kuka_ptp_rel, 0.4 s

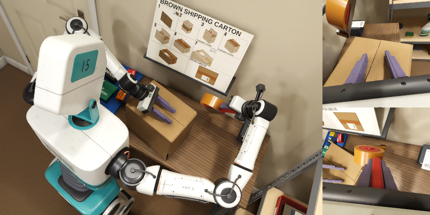R joints 95 66 -67 81 -69 90 6, 535 -337 357, 31 49 -82, 33 -86 -39, 22. L joints 110 18 -109 119 -127 29 61, 402 -155 250, 29 -74 -61, -93 -37 0, 50. Torso joints 386. Base. Camera -166 -428 1293, 46 27 -84, 62 -78 9

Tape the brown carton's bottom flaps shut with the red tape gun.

R: PTP_REL {A1 17.94, A2 -14.99, A3 -4.51, A4 -5.67, A5 1.09, A6 17.75, A7 26.13}
R: GRIP(0.2)
L: PTP_REL {A1 -0.15, A2 0.03, A3 -0.03, A4 0.00, A5 -0.18, A6 0.00, A7 0.03}
